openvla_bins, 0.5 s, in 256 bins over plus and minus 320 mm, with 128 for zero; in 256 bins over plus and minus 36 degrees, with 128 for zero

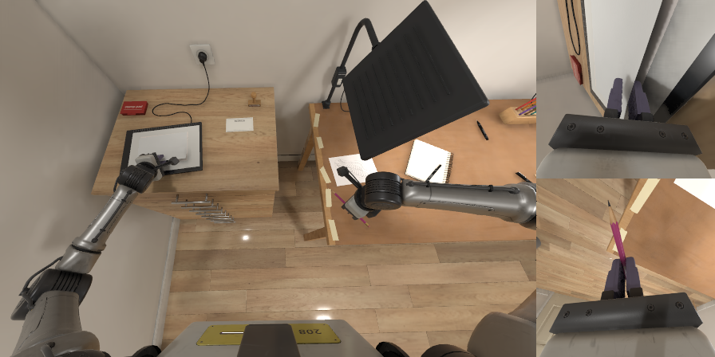R 269 93 582, 0 36 93, 76 -61 23, 7. L -447 -77 733, -12 -46 88, 10 88 47, 14. Base. Camera 782, 0 -36 -93

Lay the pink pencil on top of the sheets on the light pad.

128 128 128 128 128 128 1 130 137 123 128 128 128 37 128 128 128
